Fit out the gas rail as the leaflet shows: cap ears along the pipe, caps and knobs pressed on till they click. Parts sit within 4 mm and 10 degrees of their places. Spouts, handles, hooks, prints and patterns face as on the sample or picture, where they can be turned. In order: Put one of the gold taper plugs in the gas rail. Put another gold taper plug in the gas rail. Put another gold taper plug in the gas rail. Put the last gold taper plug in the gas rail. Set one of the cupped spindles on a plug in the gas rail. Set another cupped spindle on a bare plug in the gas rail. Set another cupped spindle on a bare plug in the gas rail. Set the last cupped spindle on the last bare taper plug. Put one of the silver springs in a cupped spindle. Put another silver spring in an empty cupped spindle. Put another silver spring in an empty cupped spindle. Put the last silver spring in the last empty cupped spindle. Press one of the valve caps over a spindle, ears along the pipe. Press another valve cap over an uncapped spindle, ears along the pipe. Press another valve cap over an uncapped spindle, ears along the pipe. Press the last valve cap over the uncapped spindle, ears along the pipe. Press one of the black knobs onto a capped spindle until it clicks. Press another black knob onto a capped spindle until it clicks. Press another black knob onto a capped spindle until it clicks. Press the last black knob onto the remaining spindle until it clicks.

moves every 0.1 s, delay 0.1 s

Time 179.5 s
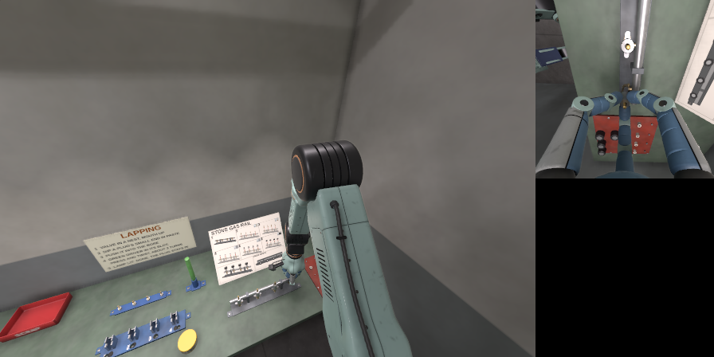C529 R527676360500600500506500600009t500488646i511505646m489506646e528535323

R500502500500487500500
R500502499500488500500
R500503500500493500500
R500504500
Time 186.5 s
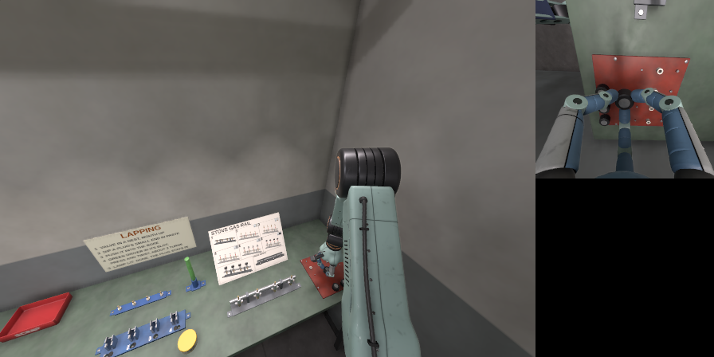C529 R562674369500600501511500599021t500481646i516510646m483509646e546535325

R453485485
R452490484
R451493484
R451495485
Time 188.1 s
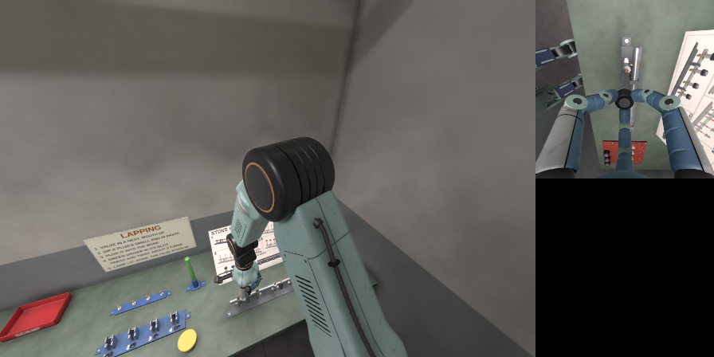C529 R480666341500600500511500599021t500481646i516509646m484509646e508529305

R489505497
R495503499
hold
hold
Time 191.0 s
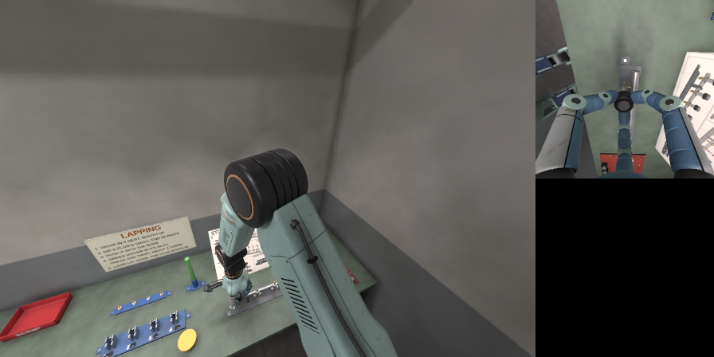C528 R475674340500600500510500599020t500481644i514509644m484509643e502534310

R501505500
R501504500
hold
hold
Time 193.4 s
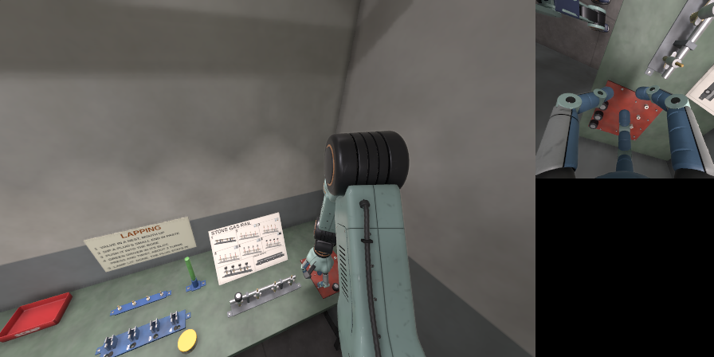C529 R555669357499600500467500594037t500473646i523513647m477513647e543529318

R547516510500492499500
R543522509500493499500
R532526507500494499500
R520527504501494499500
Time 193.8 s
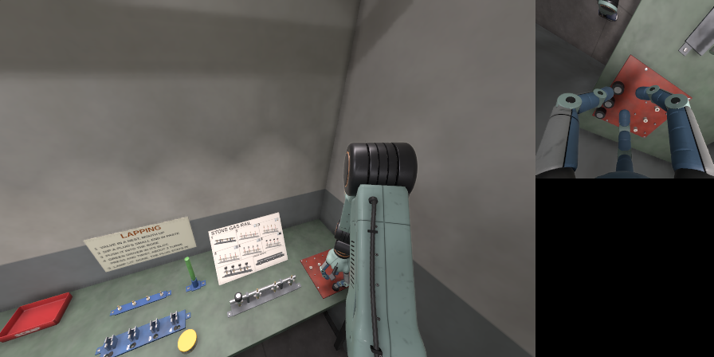C529 R574679361500600499456500590037t500473646i523513647m477513647e555537326

R509521502
R503514501500498499500
R500507500
hold
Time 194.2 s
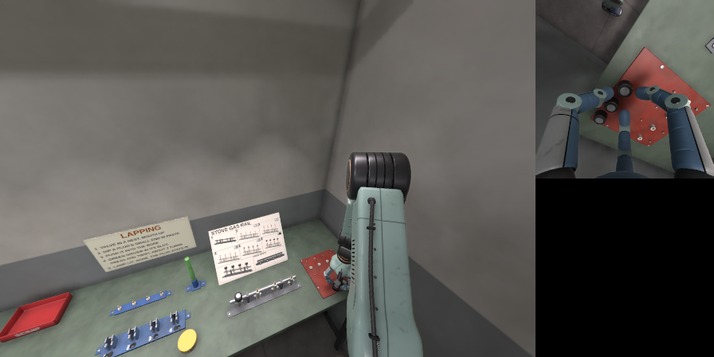C529 R576684361501600500453501588037t500473646i523513647m477513647e558542331

hold
R500508499
R500515499
R500516499
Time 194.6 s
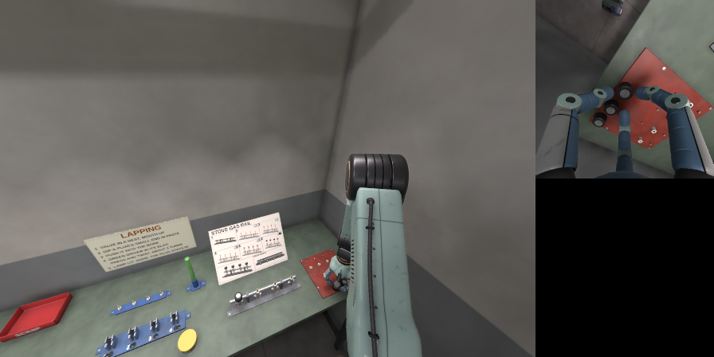C529 R576688361501600499453501588037t500473646i523513647m477513647e558545333

R500513500
R500508500
hold
hold
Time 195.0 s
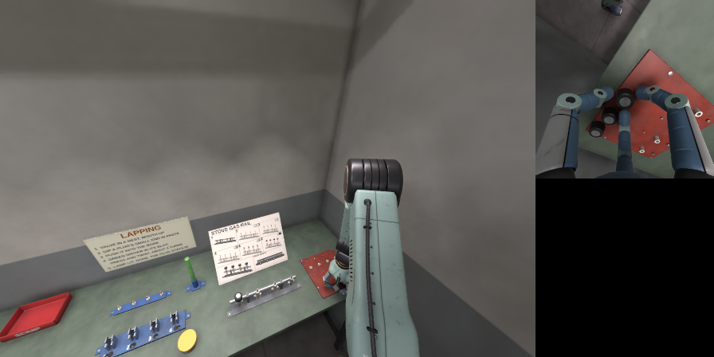C529 R576691361501600500453501588037t500473646i523513647m477513647e559547335

Rt500504500i496497500m505498500
hold
Rt500504500i496497500m505498500
Rt500504500i496498500m505497500
Rt500504500i496498500m504497500
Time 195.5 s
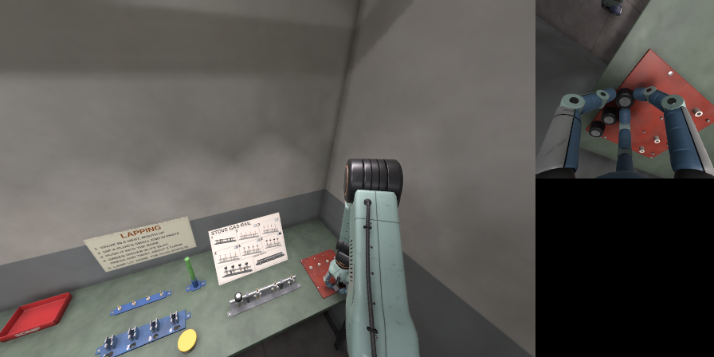C529 R576691361501600500453501588027t500478646i519510647m482511647e559547335

Rt500504501i495498500m505497500
Rt500503499i495497498m505497498
Rt500510495i486492492m515492492
Rt500517491i478487486m523487485
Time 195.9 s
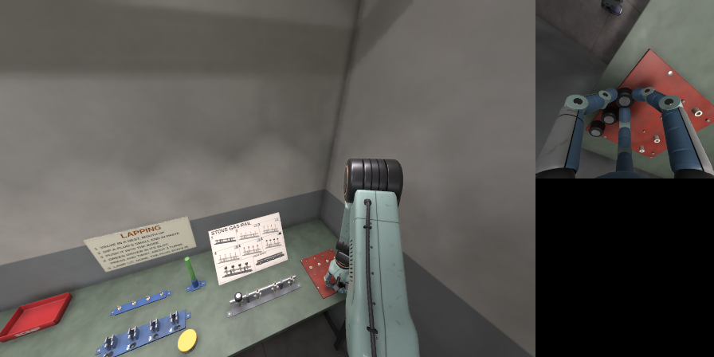C529 R576691361501600500453501588023t500480647i517509647m484509647e559547335

Rt500518490i476487484m524486483
Rm523487485
Rt500517491
R499498500
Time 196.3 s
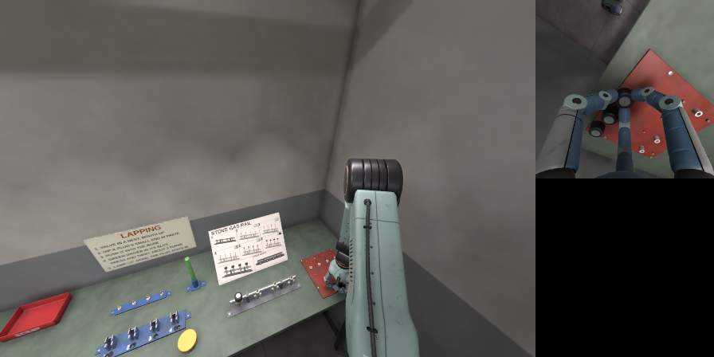C529 R576691361501600500453501588021t500481646i517509646m485509646e559547335

R499490500501500501500
R499480500
R493466499
R484457497
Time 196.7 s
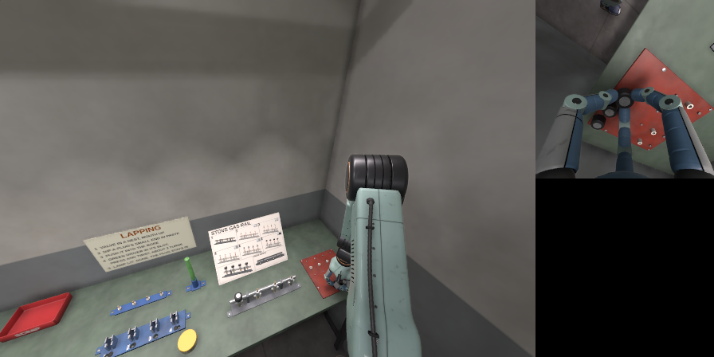C529 R574682361500600501453499588021t500481646i517509646m485509646e556540329

R470462495
R458470493499500500500
R451479492
R448486491
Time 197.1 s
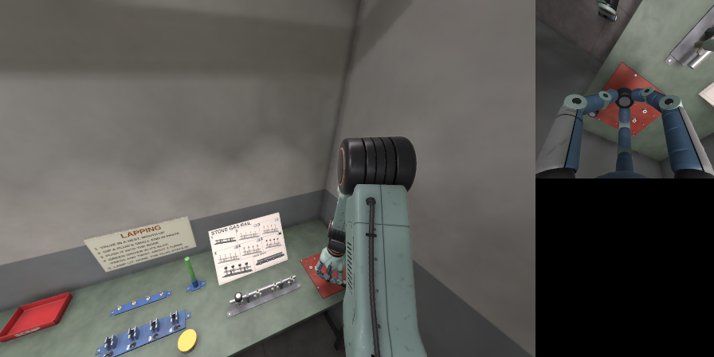C529 R555668357500600500453500588021t500481646i517509646m485509646e544529318

R447491491
R446494492
R446496492
R445498492
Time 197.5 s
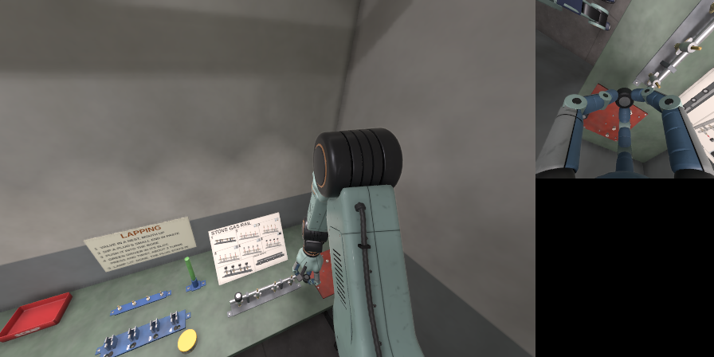C529 R532665353501600500453500588021t500481646i517509646m485509646e533526312

R445499491
R445500491
R446501492
R447502492
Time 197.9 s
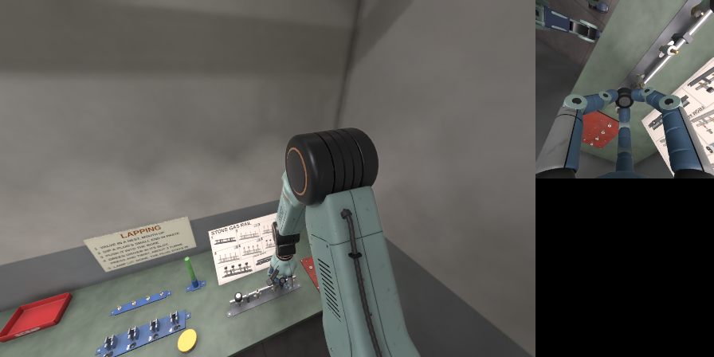C529 R511665350501600500453500588021t500481646i517509646m485509646e522526309

R454502493m523489486
R462503494
R474505496
R485505498
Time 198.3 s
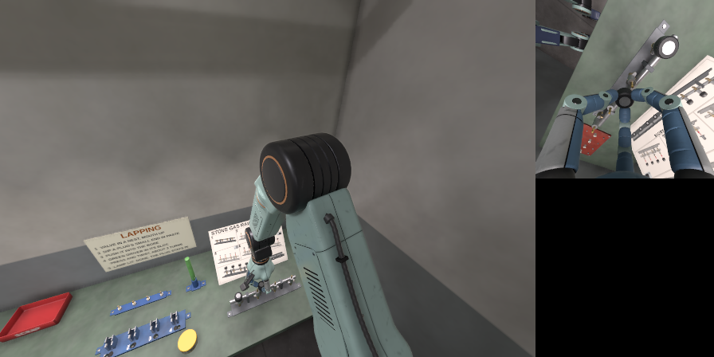C529 R494667346500600500453500588021t500481645i517509646m485509646e515528308

R494503500
hold
hold
hold
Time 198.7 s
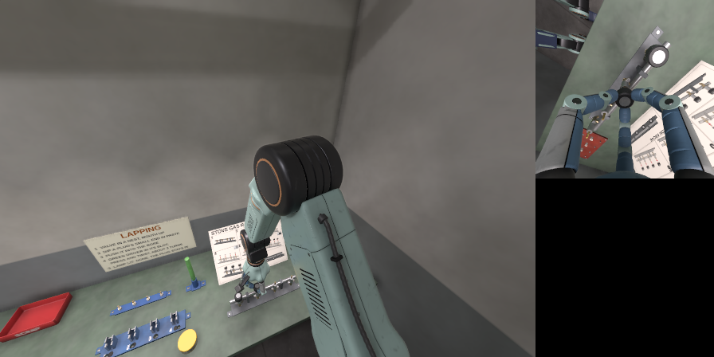C529 R493667346500600500453500588021t500481645i517509646m485509646e514529309

R500503500
R501505501
R501505501
R500505501
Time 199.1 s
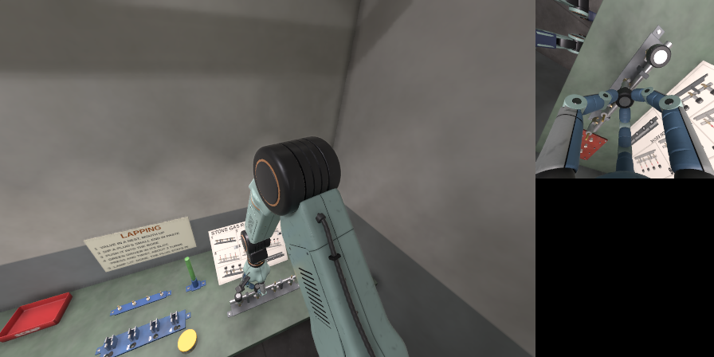C529 R493669347500600500453500588021t500481645i517509646m485509646e513530310

R500504500
R500503500
R500502500
hold
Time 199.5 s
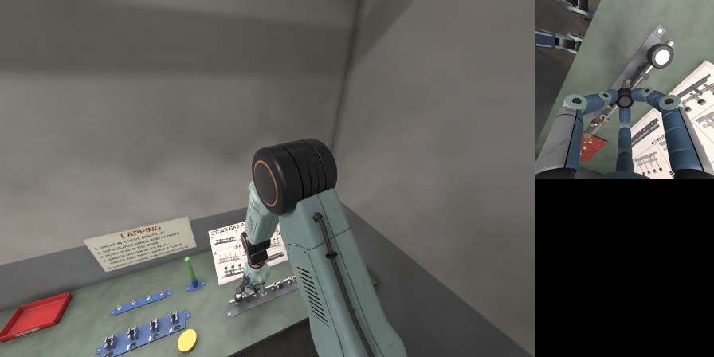C529 R493670347500600500453500588021t500481645i517509646m485509646e513531311

hold
R500503499t500518491i474486483m524487485
R500505499t500519490i473485481m525486483
R500508500t500520490
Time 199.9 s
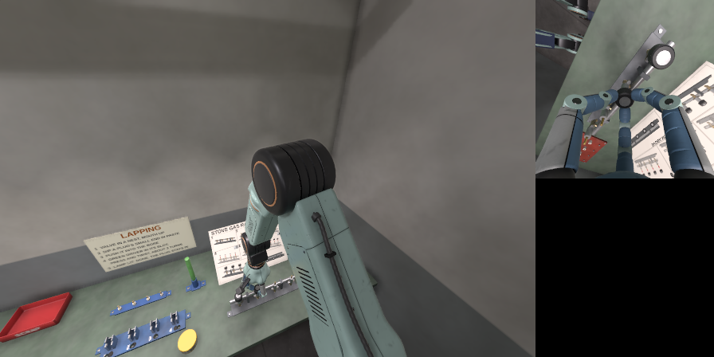C529 R493671347500600500453500588021t500481645i517509646m485509646e512531312

R500509500
R501512500
R501514500i474485483m526485482
R500515500
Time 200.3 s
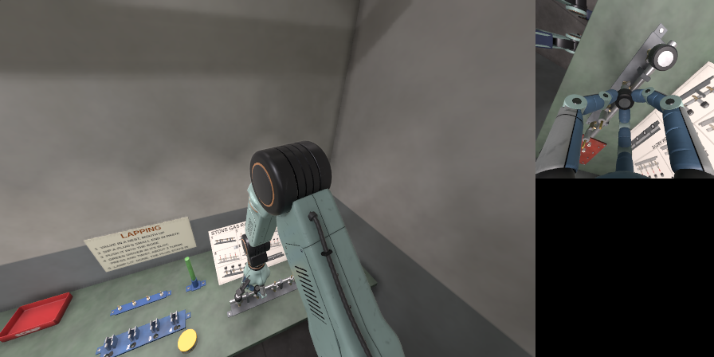C529 R492673347499600500453499588020t500481645i516509644m485508645e511532314

R501516500
R501517500
hold
R501517499
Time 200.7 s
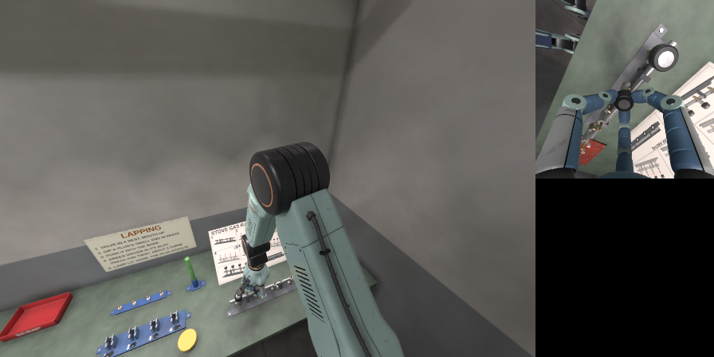C528 R492673348499600500453499588020t500481645i515509643m485508644e511533314

R501516500
R501510500
R501504500
R501504500
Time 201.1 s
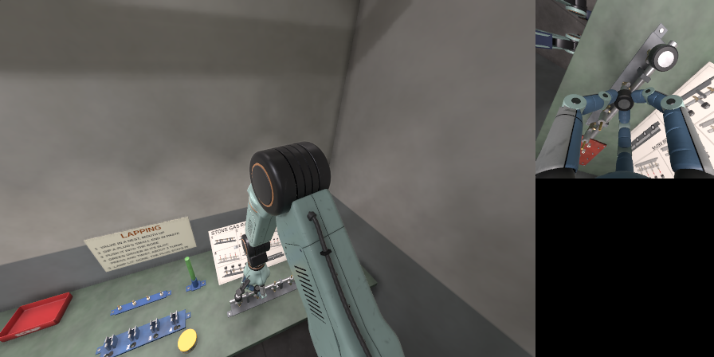C529 R493673347499600500453500588020t500480645i516509644m485508645e511532313

hold
hold
R501501499t500511496i486492494m514493493
R501497499t500500499i499500500m501500500
R501489500t500498500i501501500m498501500
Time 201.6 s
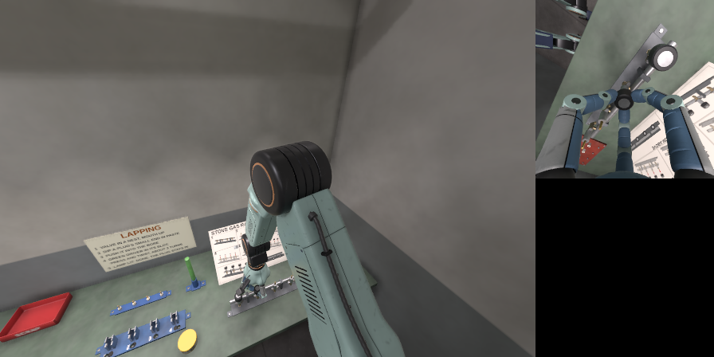C529 R493672347500600500453500588023t500479646i517510645m484508646e512532312

R504483501t500496499i502502499m497502499
R522485504m498501499
R541491507t500497500i503502500m495503500
R551496509t500498501i503502501m495503501
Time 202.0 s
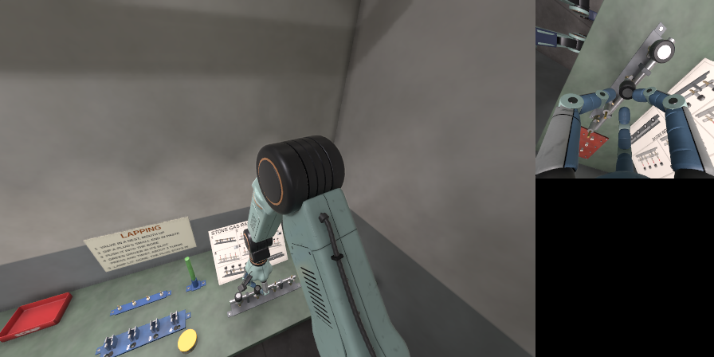C529 R502666349500600500453500588029t500476645i519511644m481510645e518528310

R553498510i503502502
R552500510t500498501i503501502m497502501
R552501510i502501501
R553501510m499501501
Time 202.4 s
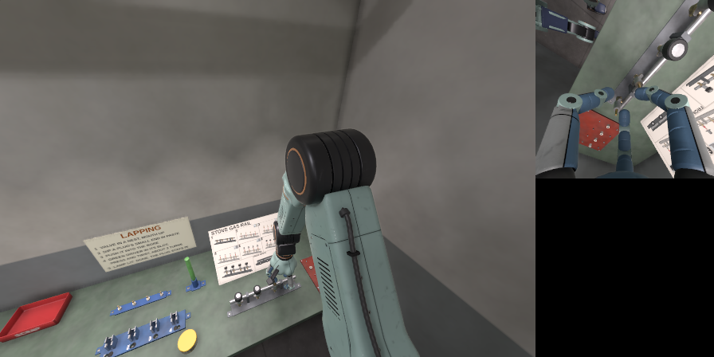C529 R525666353499600500453500588036t500474646i523513646m477513646e529527312

R553501510
R553502510
R553503510
R553505509
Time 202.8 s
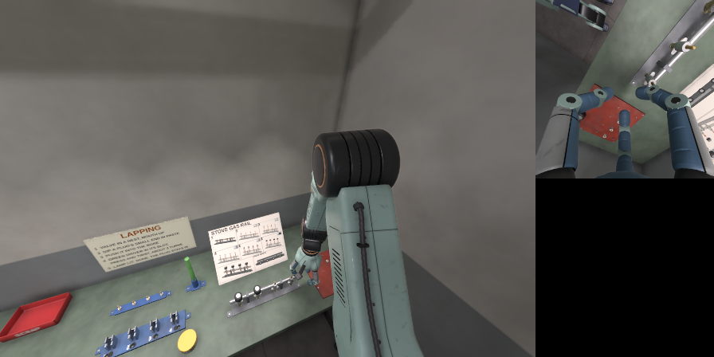C529 R548667358499600500453500588037t500473646i523513646m477513647e540528316

R553506510
R552508510
R551510510
R549516509
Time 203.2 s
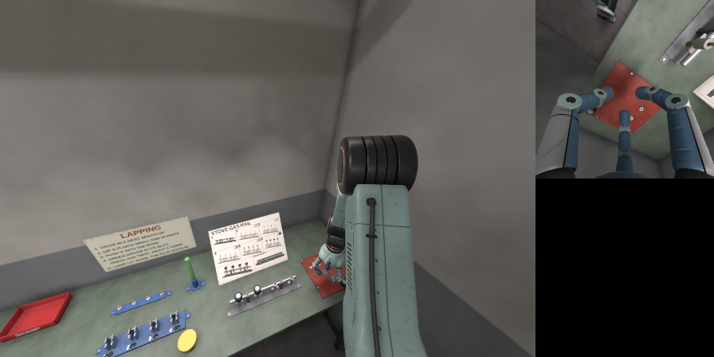C529 R570670362499600500453500588037t500473646i523513646m477513647e552533322

R545521508
R534526506
R521528504
R510523502
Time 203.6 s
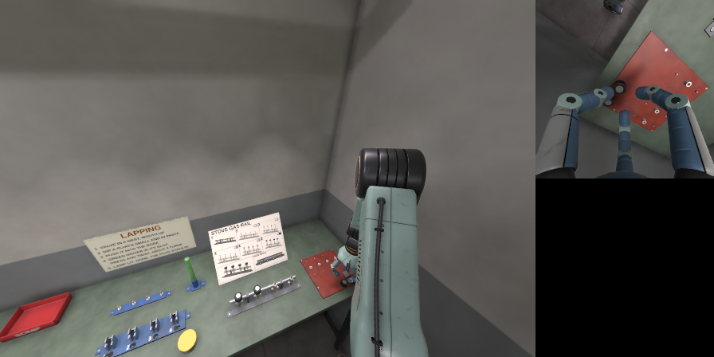C529 R585679365499600500453500588037t500473646i523513646m477513647e563542329

R503515501
R500507500
hold
hold
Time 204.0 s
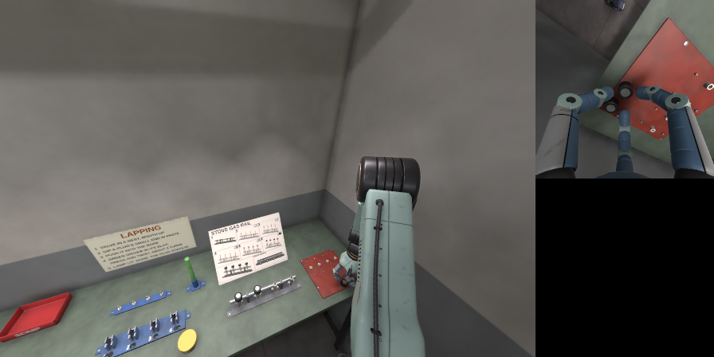C529 R586685365500600500453500588037t500473646i523513646m477513647e564545331

R500508500
R499515500
R499516501
R500513501
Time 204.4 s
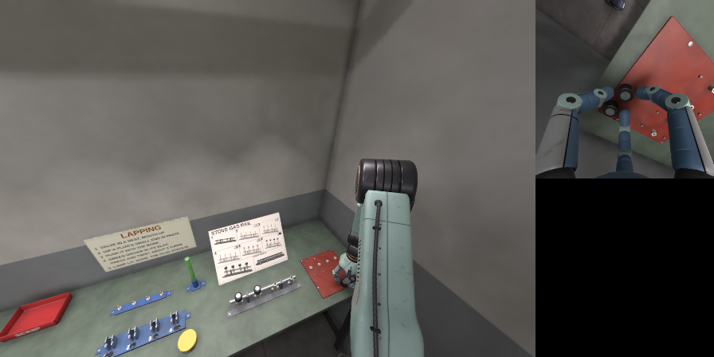C529 R586689365500600500453500588037t500473646i523513646m477513647e565548334

R501507500
R500502499
hold
hold
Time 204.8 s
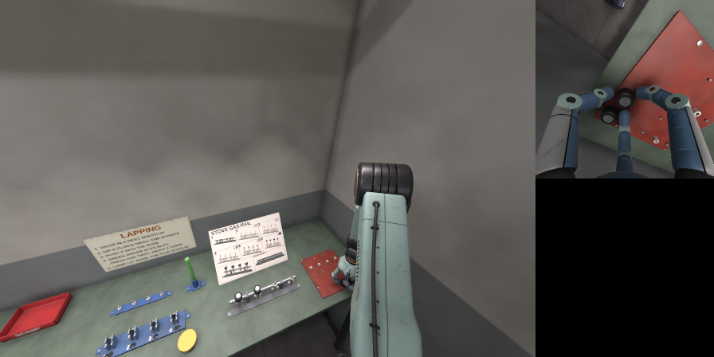C529 R586691365500600500453500588037t500473646i523513646m477513647e565550335

Rt500504500i496498500m504498500
hold
Rt500505500i496498500m504498500
Rt500505500i496498500m504498500
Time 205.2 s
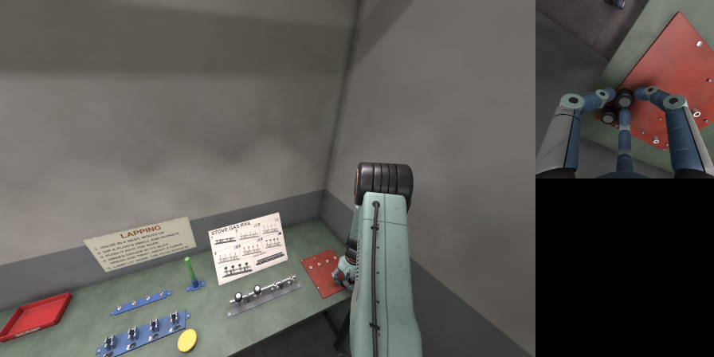C529 R586691365500600500453500588029t500478646i519511646m480511647e565550335

Rt500504500i496498500m504498500
Rt500505500i496498500m504497500
Rt500503499i496498498m504498498
Rt500510495i487492493m513492493
Rt500516491i479487487m521488487
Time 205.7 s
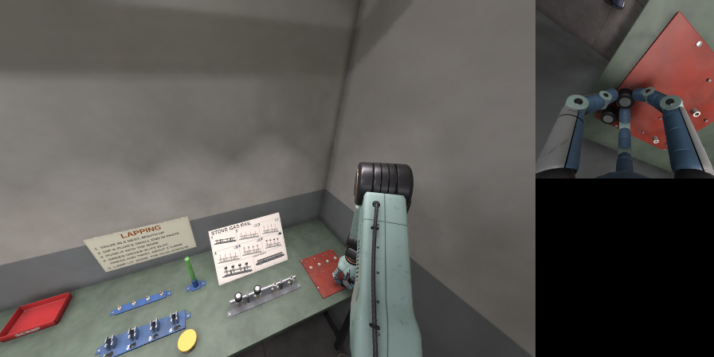C529 R586691365500600500453500588024t500481647i517511647m482510647e565550335

Rt500519490i477486485m524487485
R500499500t500517491m523487486
R500492500
R499481500
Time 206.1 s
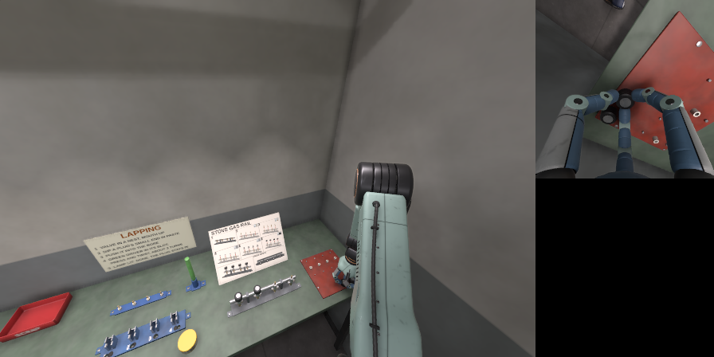C529 R586690365500600500453500588021t500482646i517510646m484509646e565549334

R494468499
R487459498
R475461496
R463468495
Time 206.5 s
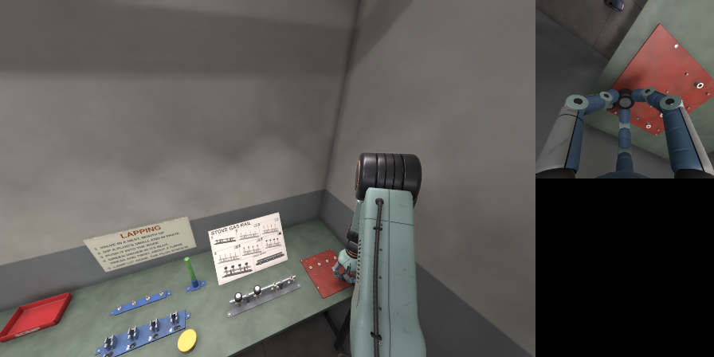C529 R582676365500600500453500588021t500482646i517510646m484509646e558537325

R455478494
R451485493
R450490493
R449493493
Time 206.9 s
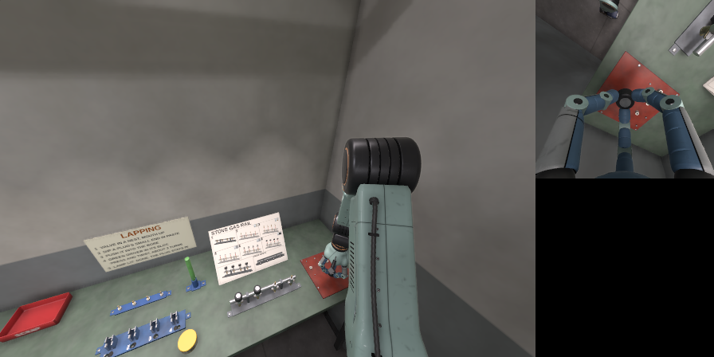C529 R560667361501600500453500588021t500482646i517510646m484509646e545530318

R449496493
R448498493
R449499493
R449499493
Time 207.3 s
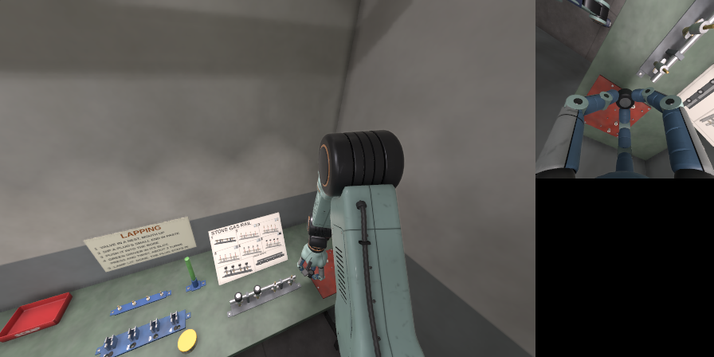C529 R540665358501600500453500588021t500482646i517510646m484509646e534527314

R450500493
R451501493
R458502494
R465503495
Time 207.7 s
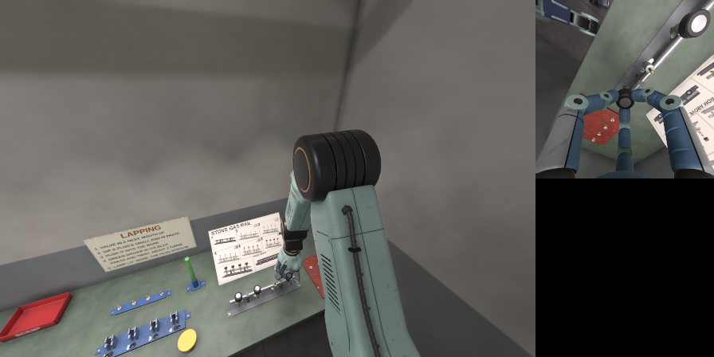C529 R517666354501600500453500588021t500482646i517510646m484509646e525527312

R477504497m523489486
R488505499
R495504499
hold
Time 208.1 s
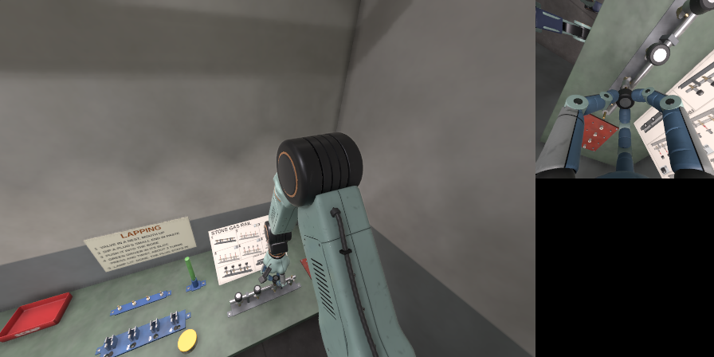C529 R510668353500600500453500588021t500482646i517510646m484510646e521529313

hold
hold
R501502501
R501504500
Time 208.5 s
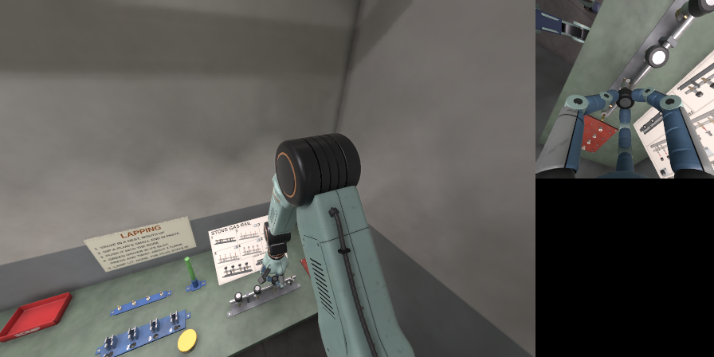C529 R510668353500600500453500588021t500482646i517510646m484510646e521529313

R501505500
R501505500
R500505500
R500504500
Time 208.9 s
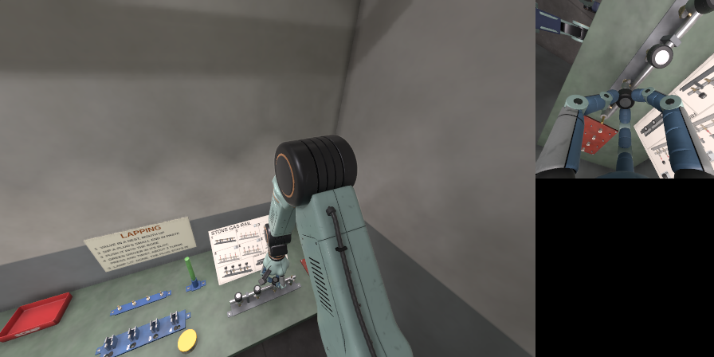C529 R510670353500600500453500588021t500482646i517510646m484510646e521530315

hold
hold
hold
R500502500t500519490i474486483m524486484
